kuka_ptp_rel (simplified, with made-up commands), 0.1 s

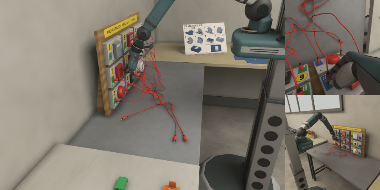R joints -17 56 87 8 -109, 693 159 1008, 70 -38 -61, -17 74 -65, 1, tips 16 35 125, 16 58 126, 7 45 64. Torso joints 835. Base. Camera 155 1236 1442, 34 -83 -45, -93 -36 -4

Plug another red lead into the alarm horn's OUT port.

PTP_REL {A1 -0.04, A2 0.34, A3 -1.40, A4 1.95, A5 1.98}
GRIP(0.4)
SET_thumb({thumb_x 1.0, thumb_y 1.2, thumb_z 0.0})
SET_index({index_x 0.3, index_y -0.9, index_z -0.8})
